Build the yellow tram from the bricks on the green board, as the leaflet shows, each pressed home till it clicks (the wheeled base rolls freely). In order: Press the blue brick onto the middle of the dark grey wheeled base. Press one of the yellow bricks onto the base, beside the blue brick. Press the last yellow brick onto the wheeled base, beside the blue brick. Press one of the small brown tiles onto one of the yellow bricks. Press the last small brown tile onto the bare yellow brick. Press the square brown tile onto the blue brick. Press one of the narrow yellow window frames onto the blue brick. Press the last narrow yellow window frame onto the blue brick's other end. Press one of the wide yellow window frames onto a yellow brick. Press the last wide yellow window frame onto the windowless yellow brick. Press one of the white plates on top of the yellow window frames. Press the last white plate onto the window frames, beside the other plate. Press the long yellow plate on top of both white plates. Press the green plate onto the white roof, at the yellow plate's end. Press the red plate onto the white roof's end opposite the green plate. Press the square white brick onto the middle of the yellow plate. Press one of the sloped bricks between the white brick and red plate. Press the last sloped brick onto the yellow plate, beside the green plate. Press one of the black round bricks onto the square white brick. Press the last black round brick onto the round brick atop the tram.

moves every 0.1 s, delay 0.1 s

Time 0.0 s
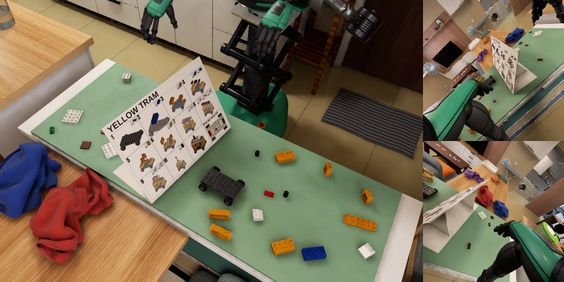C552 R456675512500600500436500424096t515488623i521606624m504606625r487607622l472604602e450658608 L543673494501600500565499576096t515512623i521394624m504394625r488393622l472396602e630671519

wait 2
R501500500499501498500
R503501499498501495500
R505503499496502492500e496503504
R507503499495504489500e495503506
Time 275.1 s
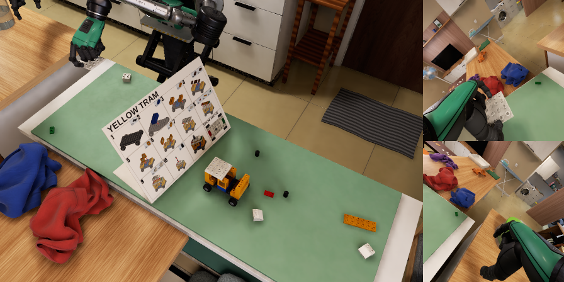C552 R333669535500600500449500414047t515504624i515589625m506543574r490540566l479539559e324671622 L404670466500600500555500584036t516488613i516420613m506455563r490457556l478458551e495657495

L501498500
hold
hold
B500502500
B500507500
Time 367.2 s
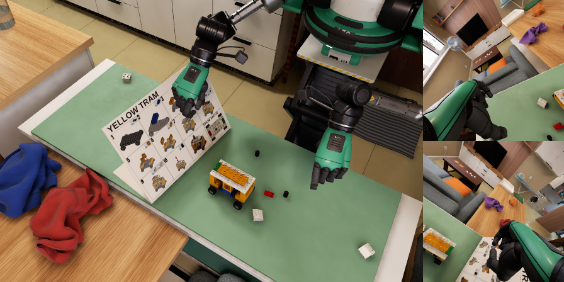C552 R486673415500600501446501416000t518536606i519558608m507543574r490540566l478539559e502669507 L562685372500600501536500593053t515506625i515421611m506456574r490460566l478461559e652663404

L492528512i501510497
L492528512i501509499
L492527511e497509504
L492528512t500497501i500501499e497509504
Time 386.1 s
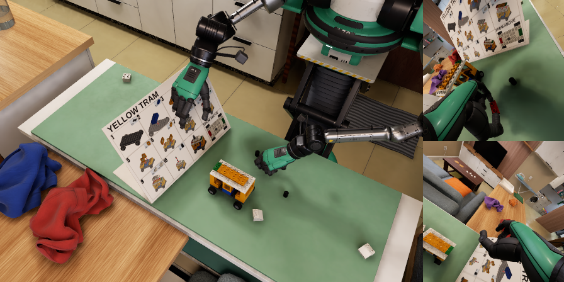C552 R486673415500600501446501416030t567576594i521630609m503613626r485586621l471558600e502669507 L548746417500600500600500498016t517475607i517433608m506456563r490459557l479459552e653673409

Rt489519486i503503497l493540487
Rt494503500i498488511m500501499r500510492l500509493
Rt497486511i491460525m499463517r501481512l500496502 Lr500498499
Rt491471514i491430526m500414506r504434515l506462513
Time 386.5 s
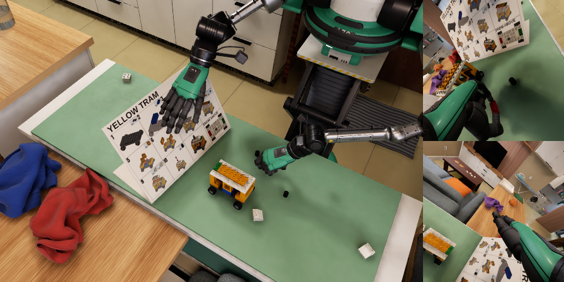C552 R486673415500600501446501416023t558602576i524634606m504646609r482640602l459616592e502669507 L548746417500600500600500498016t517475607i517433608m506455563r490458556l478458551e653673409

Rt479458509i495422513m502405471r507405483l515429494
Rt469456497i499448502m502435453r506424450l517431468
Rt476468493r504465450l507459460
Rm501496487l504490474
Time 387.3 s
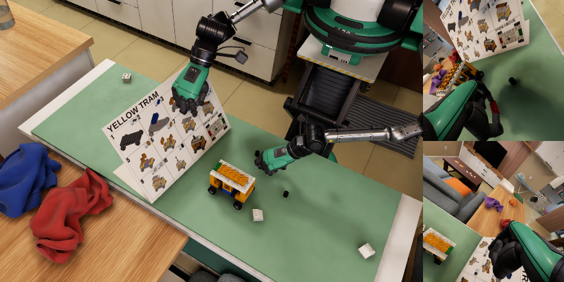C552 R487673415500600500446500416000t522545581i517550625m506543576r490540566l478538561e503670508 L548746417500600500600500498016t517475607i517433608m506455563r490457556l478458551e653673409

R508519495490497501500 L499491499500499500500
R512526494487496501500 L498483498500496500500
R513530493485496501500 L497476495501491500500
R513531492484495501500 L496471493502487500500
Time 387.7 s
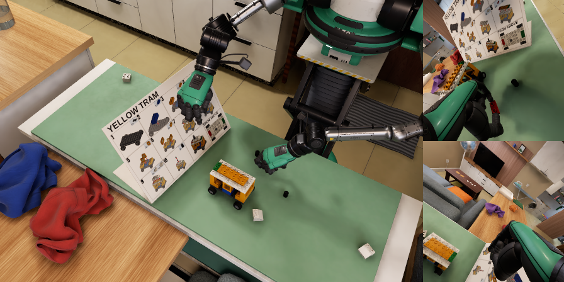C552 R491682412499599484450486415000t521544580i517548625m506543574r490540566l478539560e505679517 L547741416500600501600500502016t517475607i517433608m506455563r490457556l478458551e653671408

R513531492483495500500 L494468491502485500500
R514531492483495500500 L493467491502484500500
R514532493484495500500 L492467490502483501500
R513532492484496500500 L491467489501483501500e492490496
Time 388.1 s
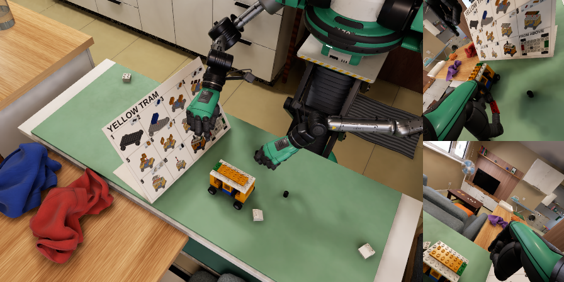C552 R497695407501592461456465417000t521544580i517548625m506543574r490540566l478539560e512689528 L544728413499600504597500525016t517475607i517433608m506455563r490457556l478458551e653669407

R512533492484496499500 L490469487501483500500
R512533493484495499500 L488471484502483500500
R510530494485495499500 L486475480502483501500
R508526495487496499500 L484480477501483501500
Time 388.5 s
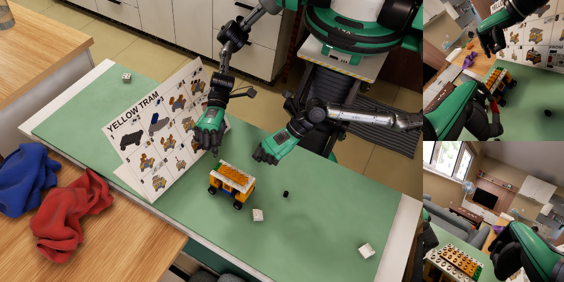C552 R502709404505581441461447424000t521544580i517548625m506543574r490540566l478539560e519695534 L540715406497600506587500549016t517475607i517433608m506455563r490457556l478458551e647665406

R505521497491498499500 L481488475501484501500
R503516499495499499500 L480496473502484501500
R501509500 L480505473501483502500
L482513476501483502500
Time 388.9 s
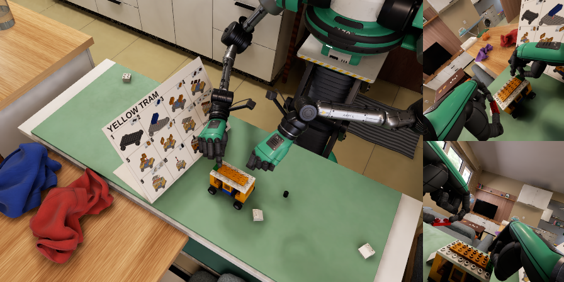C552 R504717402508573433462440430000t521544580i517548625m506543574r490540566l478539560e521697535 L531711395494600507572500569016t517475607i517433608m506455563r490457556l478458551e637665408

L488520483501485502500e482504508
L493523490500487501500
L498521496499491501500
L499517500500496501500
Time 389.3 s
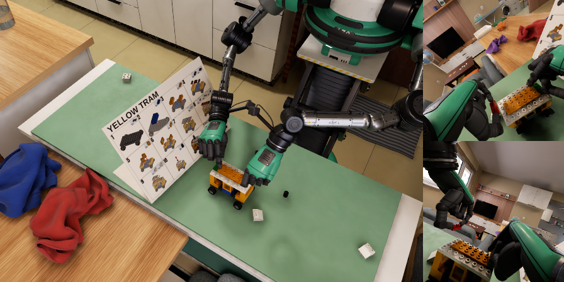C552 R504717402508573433462440430000t521544580i517548625m506543574r490540566l478539560e521697535 L526719388491599507556500583016t517475607i517433608m506455563r490457556l478458551e631667411

L500510500
hold
hold
hold
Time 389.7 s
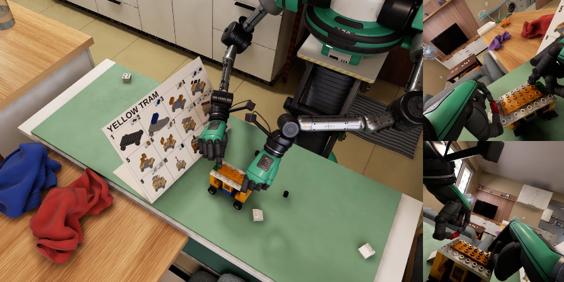C552 R504717402508573433462440430000t521544580i517548625m506543574r490540566l478539560e521697535 L526723388490599507555500584016t517475607i517433608m506455563r490457556l478458551e631668412

L499500502499501500500
L499501503499503499500
L499503502499503499500
L499504500
L500504500
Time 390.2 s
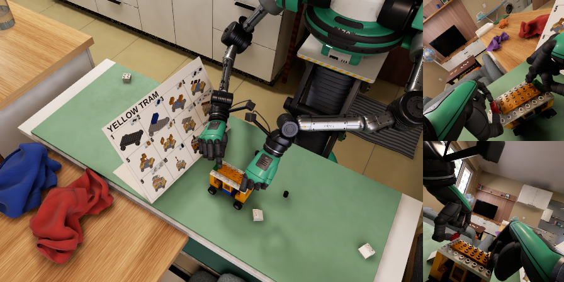C552 R504717402508573433462440430000t521544580i517548625m506543574r490540566l478539560e521697535 L526724389491599506557501582016t517475607i517433608m506455563r490457556l478458551e630669412

L500503500
L500502500
L500502501
L501502500
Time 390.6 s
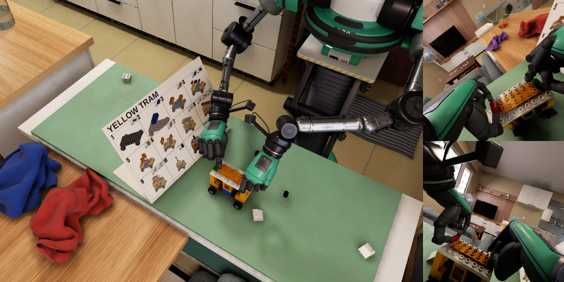C552 R504717402508573433462440430000t521544580i517548625m506543574r490540566l478539560e521697535 L526725389491599505557501582016t517475607i517433608m506455563r490457556l478458551e630669413

L501502500
L500502500
L500502500
L500502500t499490496i502510495
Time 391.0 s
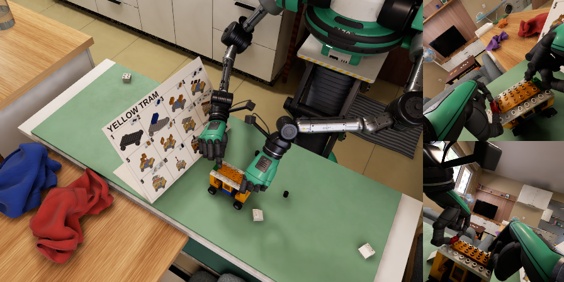C552 R504717402508573433462440430000t521544580i517548625m506543574r490540566l478539560e521697535 L526726389491599505557501582016t517475607i517433608m506455563r490457556l478458551e630669413

L500500500
hold
hold
hold
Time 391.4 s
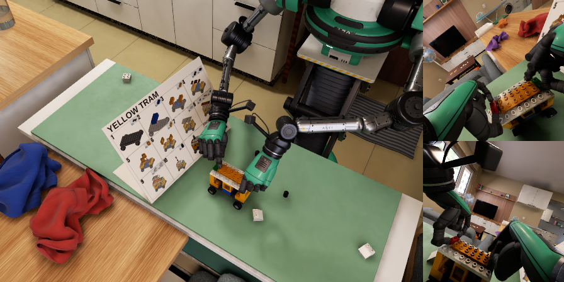C552 R504717402508573433462440430000t521544580i517548625m506543574r490540566l478539560e521697535 L526726389491599506557501582016t517475607i517433608m506455563r490457556l478458551e630669413

hold
hold
hold
L501499500
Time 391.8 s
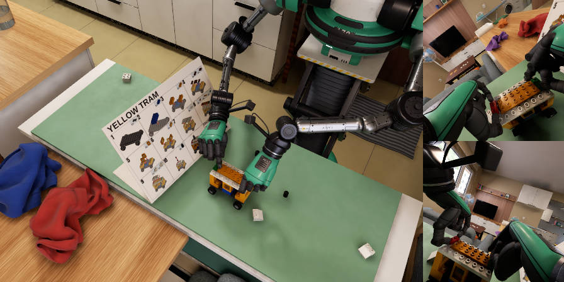C552 R504717402508573433462440430000t521544580i517548625m506543574r490540566l478539560e521697535 L526726389491599506557501582016t517475607i517433608m506455563r490457556l478458551e630669413

L501498500
L499498501
L498499503
L499499503500499500500
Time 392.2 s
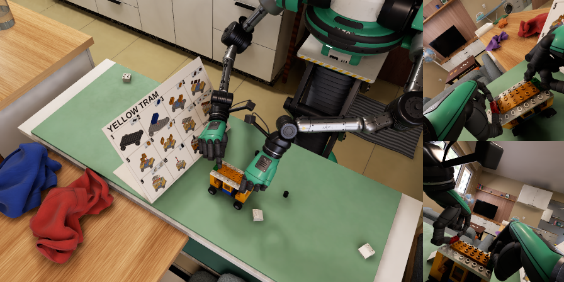C552 R504717402508573433462440430000t521544580i517548625m506543574r490540566l478539560e521697535 L525725390491599506557501582016t516475607i517433608m506455563r490457556l478458551e630669413

L500500501
L500501500
L500503500
L500502501
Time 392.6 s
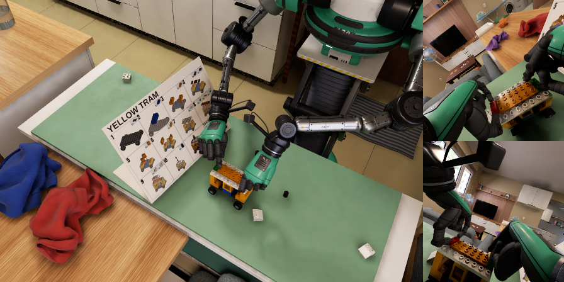C552 R504717402508573433462440430000t521544580i517548625m506543574r490540566l478539560e521697535 L525726390491599506556501583016t516475607i517433608m506455563r490457556l478458551e630670413

L501502501
L502502502
hold
hold
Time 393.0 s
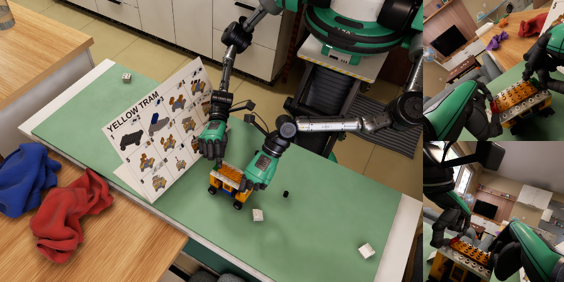C552 R504717402508573433462440430000t521544580i517548625m506543574r490540566l478539560e521697535 L526726390491599505556501583016t517475607i517433608m506455563r490457556l478458551e630670413

L500501500
hold
hold
hold
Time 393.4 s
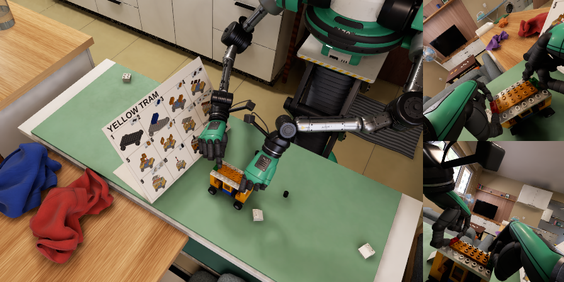C552 R504717402508573433462440430000t521544580i517548625m506543574r490540566l478539560e521697535 L526726390491599505556501583016t517475607i517433608m506455563r490457556l478458551e630670413

hold
R501501500
R502503500
R502504500
R501504500
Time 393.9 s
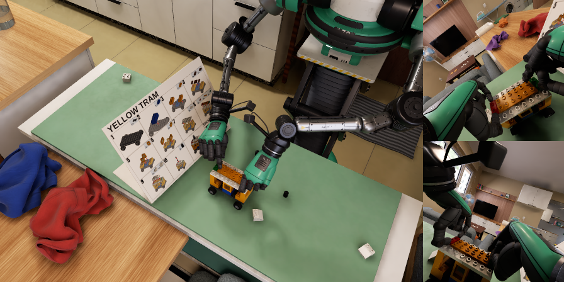C552 R504718402508573433462440430000t521544580i517548625m506543574r490540566l478539560e522697535 L526726390491599505556501583016t517475607i517433608m506455563r490457556l478458551e630670413

R500503501
R500502501
R500502500
R500502500
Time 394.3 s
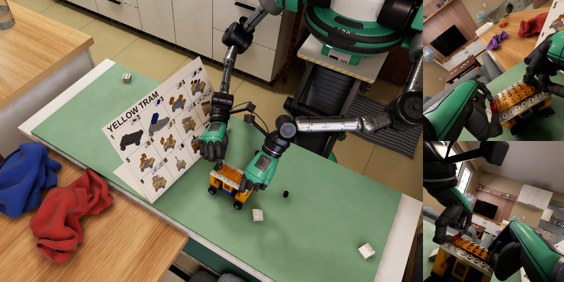C552 R504720402508574433462440430000t521544580i517548625m506543574r490540566l478539560e522697535 L526726390491599505556501583016t517475607i517433608m506455563r490457556l478458551e630670413

R500502500
R500502500
R501502500i500499500
R501502500
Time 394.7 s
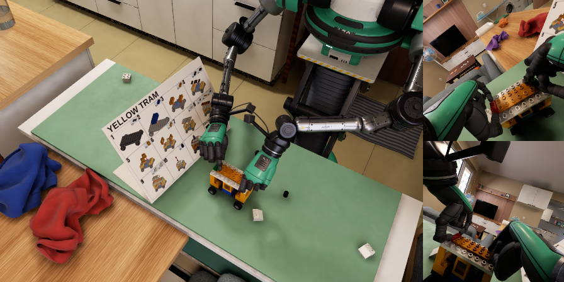C552 R504721402508573433463440430000t521544580i517549625m506543574r490540566l478539560e522697535 L526726390491599505556501583016t516475607i517433608m506455563r490457556l478458551e630670413

R500503500
R500500500 L500500500
hold
hold
